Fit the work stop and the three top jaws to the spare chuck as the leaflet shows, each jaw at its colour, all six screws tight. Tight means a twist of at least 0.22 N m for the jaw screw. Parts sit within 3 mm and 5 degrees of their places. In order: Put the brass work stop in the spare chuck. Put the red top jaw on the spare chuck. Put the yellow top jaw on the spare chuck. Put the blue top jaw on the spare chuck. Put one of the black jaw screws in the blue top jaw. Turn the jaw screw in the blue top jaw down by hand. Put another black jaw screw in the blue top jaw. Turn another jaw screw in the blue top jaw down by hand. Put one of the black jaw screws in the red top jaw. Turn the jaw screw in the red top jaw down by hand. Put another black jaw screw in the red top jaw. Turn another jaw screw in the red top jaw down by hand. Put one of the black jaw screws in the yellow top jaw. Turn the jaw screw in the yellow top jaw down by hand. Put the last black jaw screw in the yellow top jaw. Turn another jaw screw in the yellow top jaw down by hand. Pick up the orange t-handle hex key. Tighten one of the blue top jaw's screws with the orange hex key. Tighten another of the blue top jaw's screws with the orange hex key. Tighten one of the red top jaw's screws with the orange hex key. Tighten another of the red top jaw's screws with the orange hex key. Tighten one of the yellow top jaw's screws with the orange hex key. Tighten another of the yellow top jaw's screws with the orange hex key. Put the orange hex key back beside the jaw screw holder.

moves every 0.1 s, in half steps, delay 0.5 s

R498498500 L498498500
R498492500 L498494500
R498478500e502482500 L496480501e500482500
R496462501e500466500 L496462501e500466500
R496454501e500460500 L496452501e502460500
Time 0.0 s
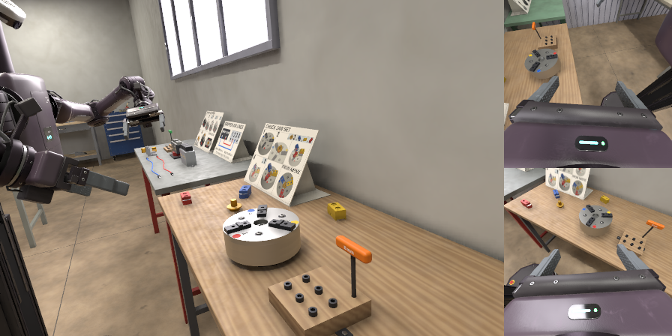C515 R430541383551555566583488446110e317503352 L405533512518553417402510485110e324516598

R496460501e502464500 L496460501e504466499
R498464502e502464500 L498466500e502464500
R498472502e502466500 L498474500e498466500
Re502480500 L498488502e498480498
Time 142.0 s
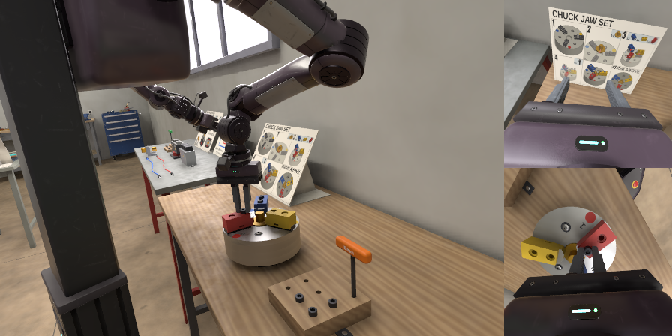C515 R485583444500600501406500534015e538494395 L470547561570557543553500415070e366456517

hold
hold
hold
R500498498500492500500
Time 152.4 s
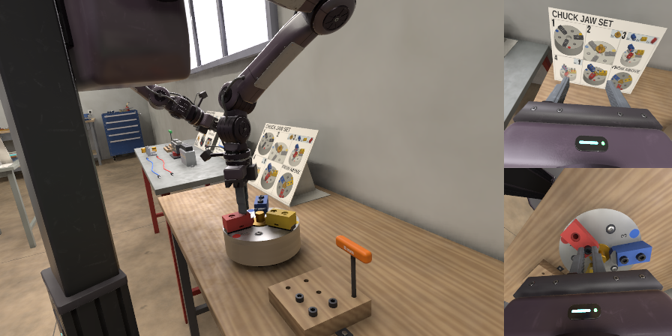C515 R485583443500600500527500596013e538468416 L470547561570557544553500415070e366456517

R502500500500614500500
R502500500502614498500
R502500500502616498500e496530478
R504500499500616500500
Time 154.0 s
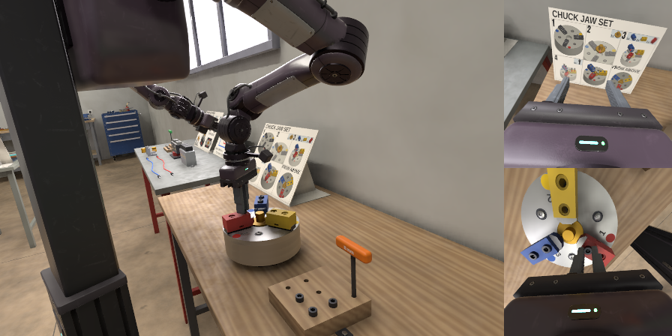C515 R485583443499600500443500418013e538493395 L470547561570557543553500415070e366456517

R503500493498614500500
R503500493498606500515e490522486
R501500494500566500509
R501500494500524498500
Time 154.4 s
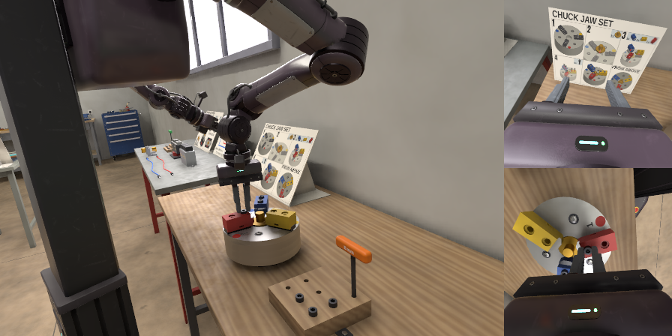C515 R485583444499600500400499491013e538493395 L470547561570557543553500415070e366456517

hold
hold
hold
hold
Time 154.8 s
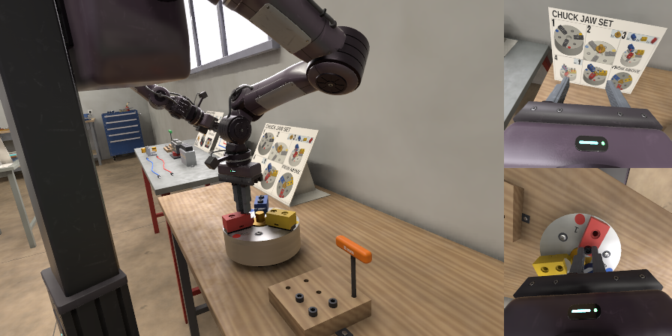C515 R485583444499600500424499565013e537497392 L470547561570557543553500415070e366456517

hold
hold
hold
R503484493500494500505
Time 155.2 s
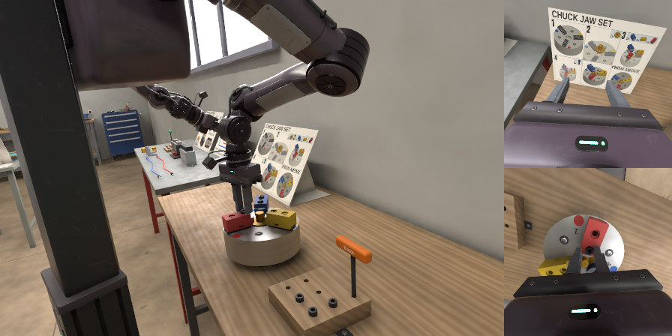C515 R485583443500600500427500569022e536497392 L470547561570557544553500415070e366456517

R506470485500482500500e519472505
R513472467500458502500e537448502
R523482443500434500500e544446483
R534490421500414500500e544454450
R540496408500400500500e543458428
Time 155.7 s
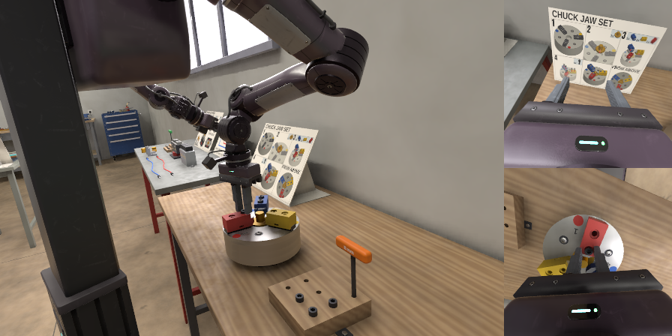C515 R485583443500600500427500568022e536497392 L470547561570557544553500415070e366456517

R541500404500398500500e534464413
R540500408500400500500
R538500413500402500500
R537500415500404500500
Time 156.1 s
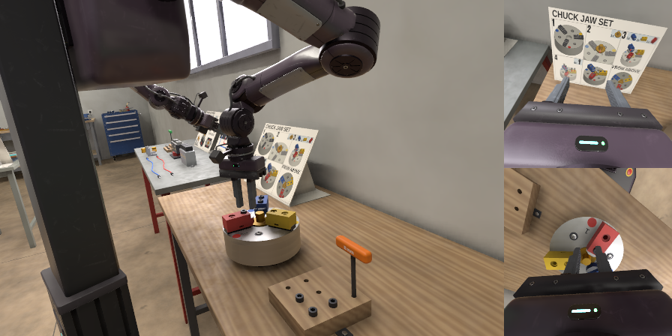C515 R488578437500600500410500543027e543489391 L470547561570557543553500415070e366456517

R535502415500406500500
R533508420500410500500e500454417
R532512422500412500500
R533522428500412500500
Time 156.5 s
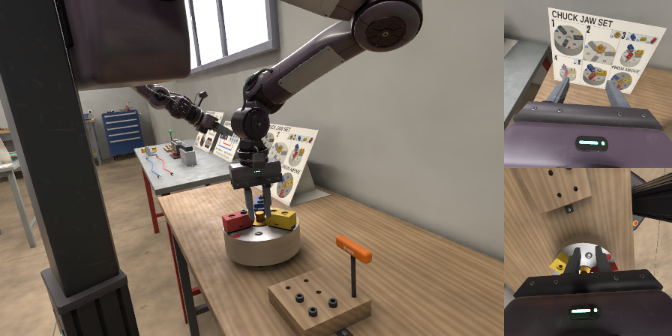C515 R497577417500600500405500470027e550480372 L470547561570557544553500415070e366456517

R529534430500412500500
R525544443500414500500
R518556459500420500500e486516474
R510558476500436500500e485532482
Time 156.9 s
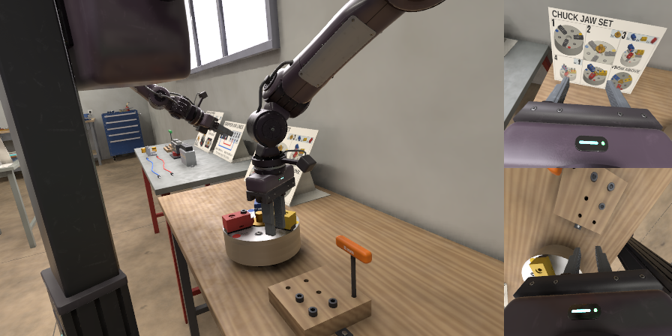C515 R503578401500600500440500420027e552470352 L470547561570557543553500415070e366456517

R502550486500460500500e489534496
R499532496502482500500e496520501
R500514498
hold
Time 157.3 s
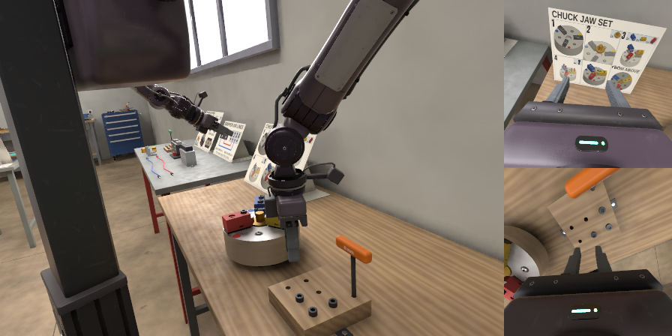C515 R511585384500600500509500400027e548465339 L470547561570557544553500415070e366456517

hold
hold
R498510498
R496522501e498520511
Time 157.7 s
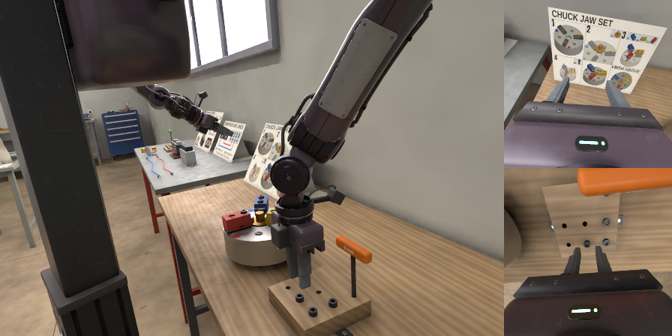C515 R512596381500600500541500409027e546472337 L470547561570557543553500415070e367456517

R494528499e495524505
R496528499500500498500
R498528498
R500522500
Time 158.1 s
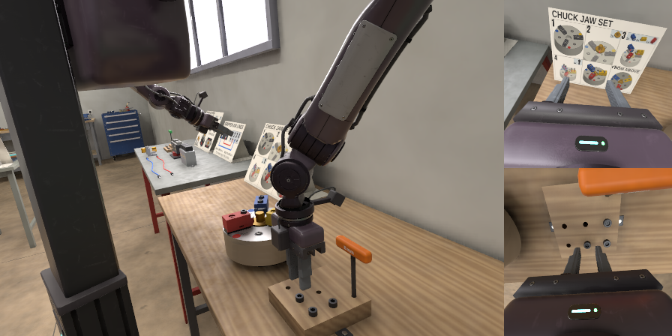C515 R512597381500600500541500409027e546472337 L470547561570557544553500415070e367456517

R500512498
hold
hold
R500500498500500500472
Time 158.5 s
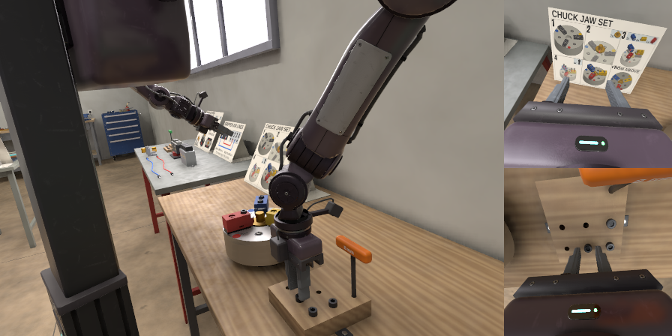C515 R511602381500600500541500409027e545477339 L470547561570557544553500415070e367456517

hold
hold
hold
hold
hold
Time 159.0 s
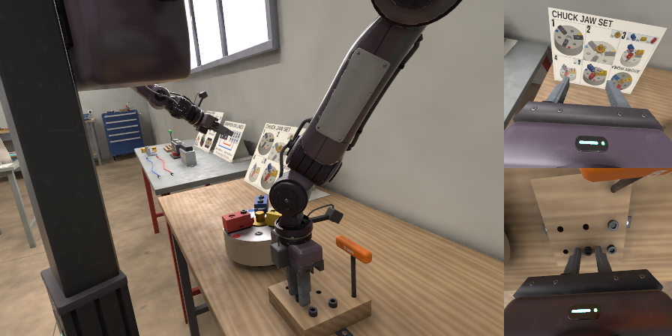C515 R511606381500600500541500409027e545479341 L470547561570557544553500415070e366456517

hold
hold
R498498498
R498486498
R500474498
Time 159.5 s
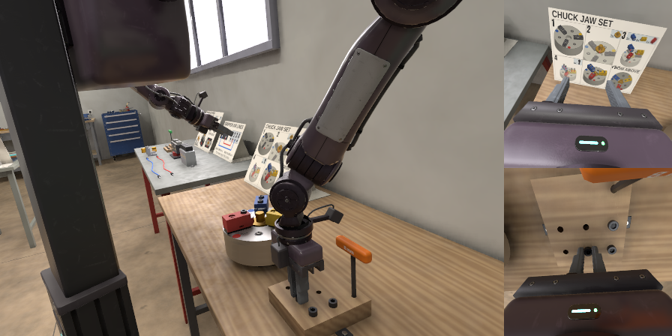C515 R511605381500600500541500409013e545479341 L470547561570557544553500415070e366456517

R500460498
R500452498
R500456498
R500468498
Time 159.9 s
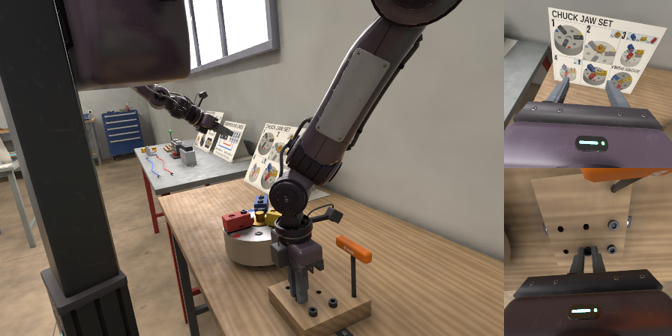C515 R511605381500600500541500409013e545479341 L470547561570557544553500415070e366456517

R498484498
hold
R500498498
hold
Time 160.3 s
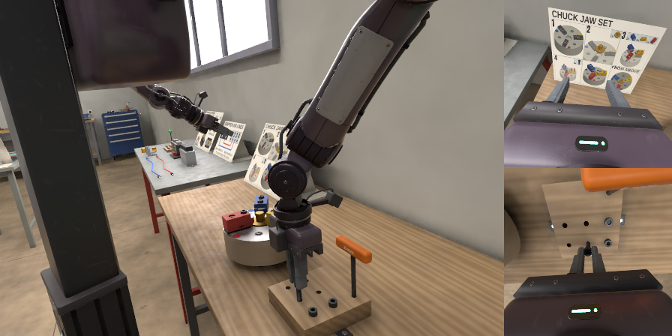C515 R511597381500600500541500409013e545474336 L470547561570557544553500415070e366456517

R498498498502498500500
R498490498502488500500
R496478501500474500500
R495462505500456500500
R492450511500440500500
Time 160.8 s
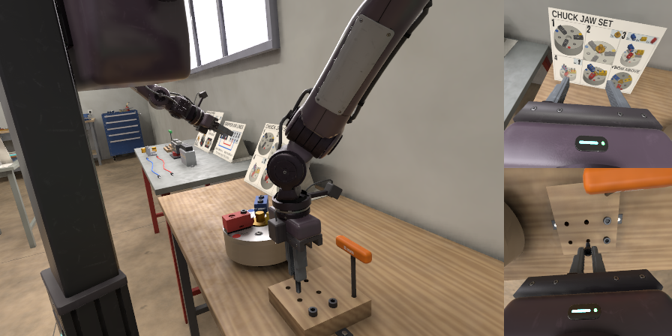C515 R511593381500600500541500409013e544471334 L470547561570557544553500415070e367456517

R487442520500424500500
R479438532500412500500
R471446545500406498500
R465458556500402498500
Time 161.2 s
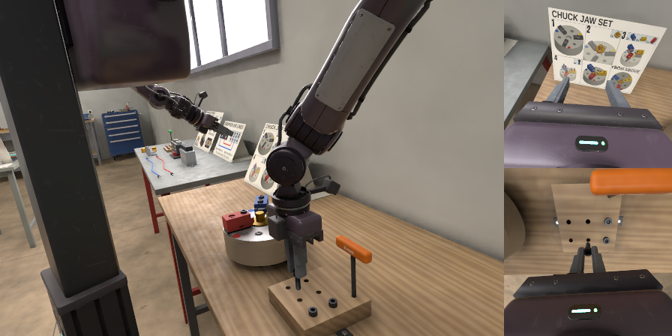C515 R511591382500600500550500413013e544470333 L470547561570557544553500415070e366456517

R460468565500402500500
R458476568498402500500
R457484570500402500500
R455490570500402500500
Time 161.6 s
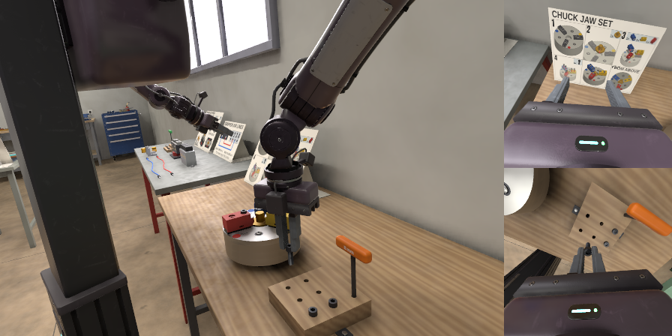C515 R508578387500600501588500453013e545466333 L470547561570557544553500415070e367456517

R454494568500404500500
R455496570500404500500e487498632
R457498570500404500500e478488627
R459498570500402498500e470488614
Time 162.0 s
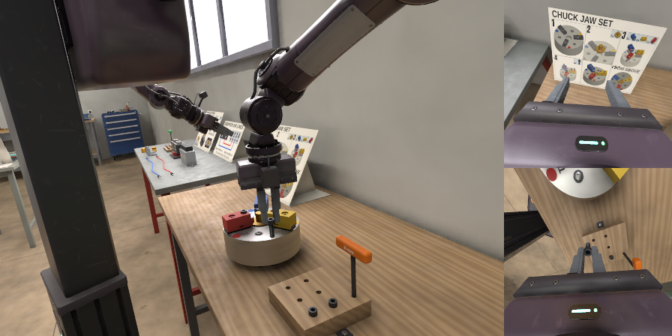C515 R501571399500600501599500517013e552471354 L470547561570557544553500415070e367456517

R456498568502404500500e463490597
R456498566502408500500
R465500556500418500500
R471502545500432500500
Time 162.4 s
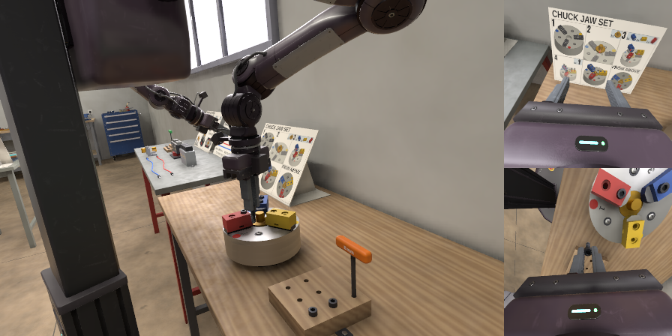C515 R491569417500600501553500585013e552474382 L470547561570557544553500415070e366456517

R482512527500456502500
R492520511500478500500
R496514503502492500500
hold
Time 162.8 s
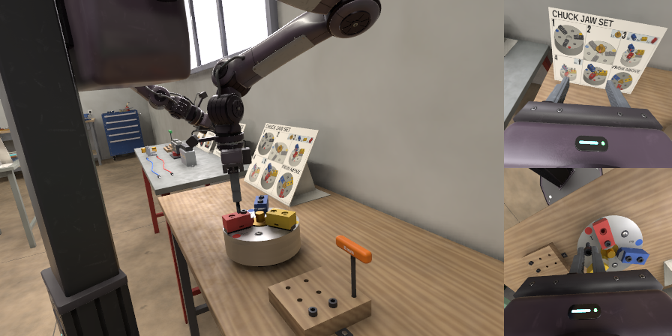C515 R483569431500600500491500600013e544472405 L470547561570557544553500415070e366456517

hold
hold
R501510496498500500500
R501524496
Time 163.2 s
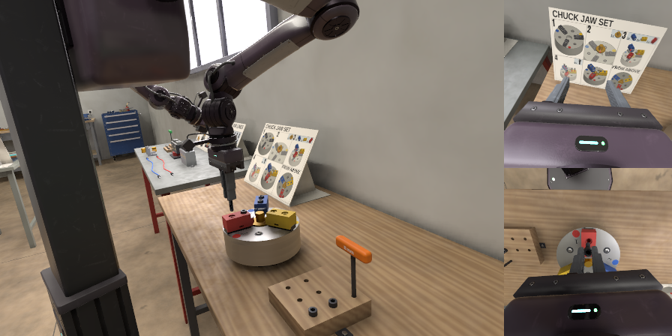C515 R477572440500600500449500586013e539471413 L470547561570557544553500415070e366456517

R499532496
R500532498
R499530496
R499528496
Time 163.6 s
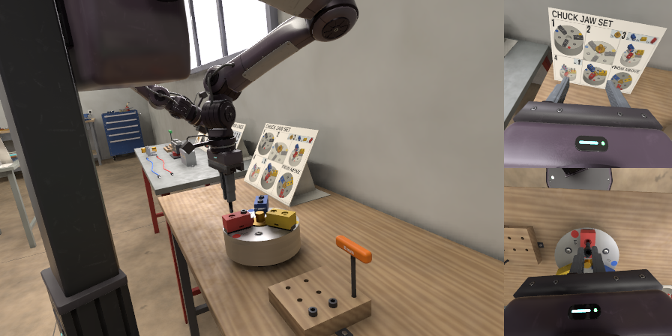C515 R477573440500600501448499586013e539472413 L470547561570557544553500415070e366456517

R500516498
hold
hold
R501504496500550500500
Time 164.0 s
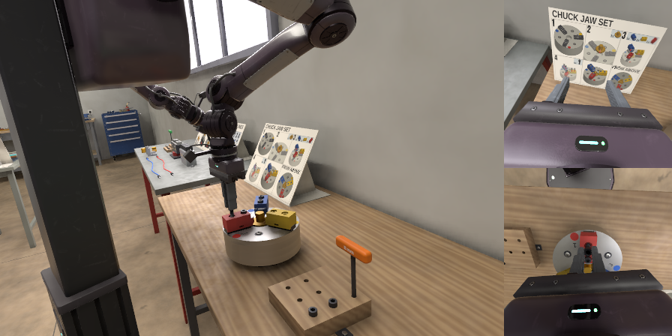C515 R477578440500600500448500586013e537475413 L470547561570557544553500415070e366456517

R501504496500598500500
R501504496500616500500
R501504496500618500500
R501504496500618500500
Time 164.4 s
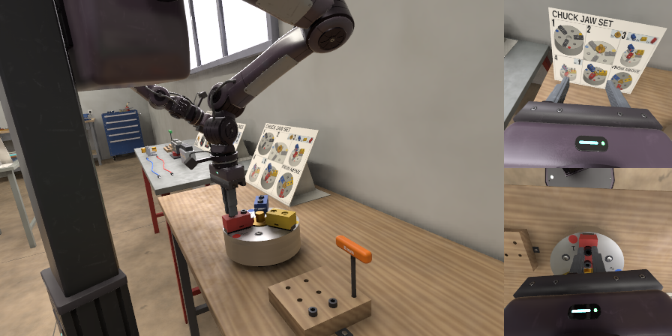C515 R477582440500600500448500586013e537477413 L470547561570557544553500415070e366456517

R501504496500618500500
R501504496500618500500
R501504496500618500500
R499504496500620500500e494520487
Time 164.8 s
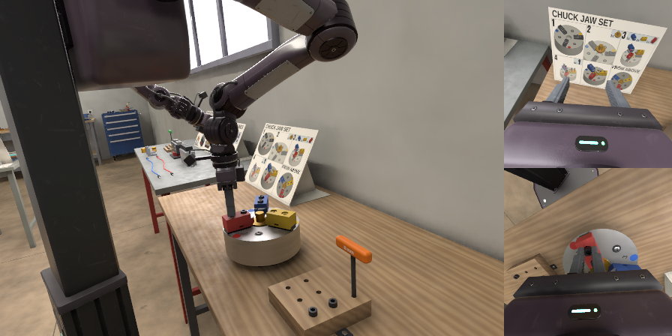C515 R477582440500600500504500600013e537482409 L470547561570557543553500415070e366456517

R499504496500618500500e495508497
R499504496500618500500e496504499
R499504496500618500500e499498504
R499504496500618500500e498502500
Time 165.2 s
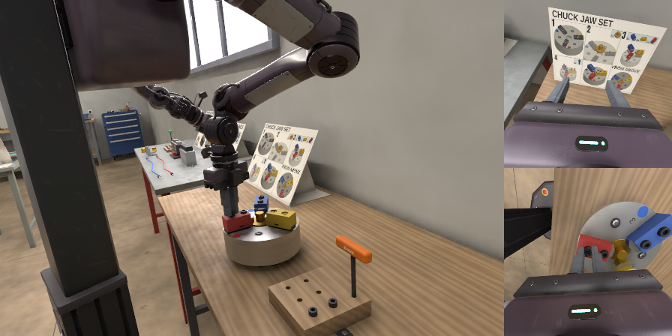C515 R477582440500600500579500561013e537490402 L470547561570557543553500415070e366456517

R499504496498620500500e498502500
R499504496500618500500e498502500
R499504496500618500500e498504500
R499504496500618500500e501498504
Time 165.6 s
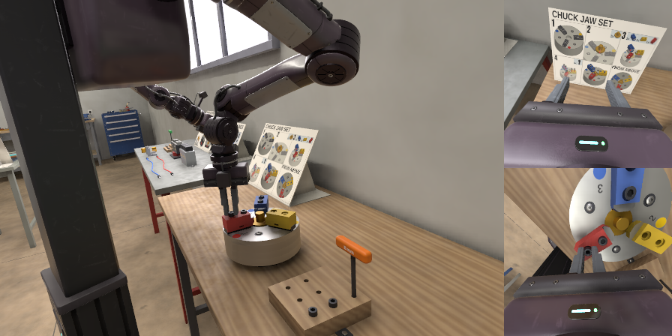C515 R477583440500600500597500477013e536493400 L470547561570557544553500415070e366456517

R499504496500618500500e498500502
R499504496500618502500e498502498
R499504496500620502500e500502498
R500504498500618500500e497506496
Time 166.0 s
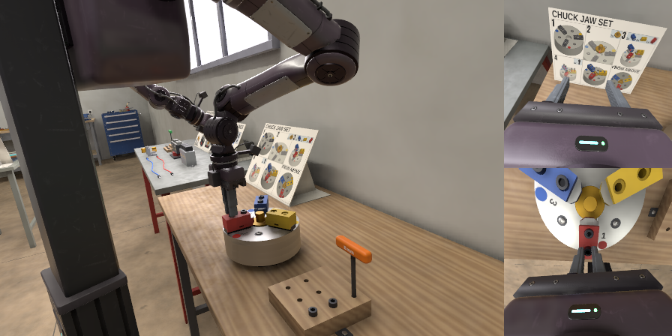C515 R477583440500600500543500410013e536493400 L470547561570557543553500415070e367456517

R500504498500618500500e498502500
R500504498500618502500e500498502
R500504498500618500500e500502500
R502504498500618500500
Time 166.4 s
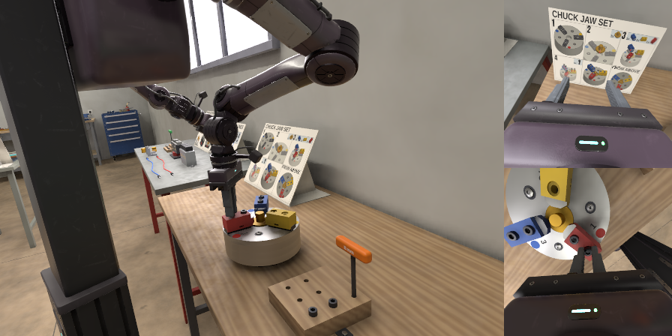C515 R477583440500600500458500409013e536493400 L470547561570557544553500415070e366456517

R502504498500612502515e494524477
R501504496500570500509
R501504496500526500500
hold
